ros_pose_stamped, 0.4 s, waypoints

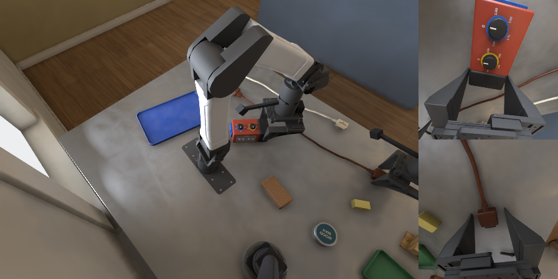R 441 -37 12, -2 1 -100, 97 23 -1, 64. L 269 280 35, -1 -3 -100, 58 81 -3, 75. Camera -119 55 631, 32 42 -85, 80 -60 0
right_pose: {position: {x: 0.4412, y: -0.0369, z: 0.0124}, orientation: {x: -0.620, y: -0.785, z: 0.001, w: 0.009}}
right_gripper: {position: 0.0639}
left_pose: {position: {x: 0.2693, y: 0.2795, z: 0.0354}, orientation: {x: -0.304, y: -0.953, z: 0.014, w: 0.001}}
left_gripper: {position: 0.0748}

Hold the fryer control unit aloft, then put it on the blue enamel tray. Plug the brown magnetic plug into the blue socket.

right_pose: {position: {x: 0.4417, y: -0.0370, z: 0.0123}, orientation: {x: -0.619, y: -0.785, z: 0.000, w: 0.008}}
right_gripper: {position: 0.0255}
left_pose: {position: {x: 0.2682, y: 0.2786, z: 0.0348}, orientation: {x: -0.303, y: -0.953, z: 0.017, w: 0.001}}
left_gripper: {position: 0.0509}
